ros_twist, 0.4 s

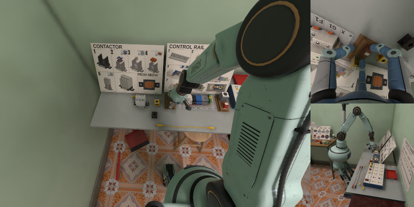R 420 117 48, 14 13 -98, -2 99 13, 45, tips 0 -31 147, 26 15 147, -27 15 147. Base. Camera 39 213 673, 51 2 -86, 4 -100 0

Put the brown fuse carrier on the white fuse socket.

twist: {linear: {x: 0.000, y: 0.000, z: -0.024}, angular: {x: 0.00, y: 0.00, z: 0.00}}
gripper: {position: 0.034}
thumb: {thumb_x: 0.000, thumb_y: 0.018, thumb_z: 0.000}
index: {index_x: -0.014, index_y: -0.007, index_z: 0.000}
middle: {middle_x: 0.013, middle_y: -0.006, middle_z: 0.000}
cmd_vel: {linear: {x: 0.000, y: 0.000}, angular: {z: 0.000}}
